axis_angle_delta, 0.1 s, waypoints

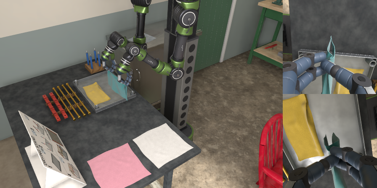R 444 -98 991, 0 0 -100, -98 21 0, 0, tips 0 6 140, 12 9 145, -12 15 145. L 446 102 991, 0 0 -100, 100 -1 0, 0, tips 0 -6 140, 12 -15 146, -12 -10 144. Base. Camera 1119 1252 1918, -46 -65 -61, -82 58 0

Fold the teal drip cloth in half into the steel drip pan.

right rotation: -0.54 -0.39 0.74 0.2; thumb: 0.0 1.2 -0.9; index: 0.0 -1.5 -0.7; middle: 0.0 -1.3 -0.6
left position: 0.0 0.0 0.0; rotation: -0.94 -0.28 -0.17 0.1; thumb: 0.0 -1.2 -0.7; index: 0.0 1.8 -0.8; middle: 0.0 1.1 -0.5
base: 0.0 -4.9 0.1
